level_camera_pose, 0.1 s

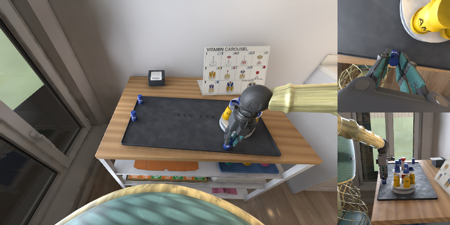R 274 500 327, -1 100 0, 98 1 -21, 23. Camera 1371, 0 71 70, 100 0 0
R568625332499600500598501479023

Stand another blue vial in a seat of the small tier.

R569623332499600500598501479014
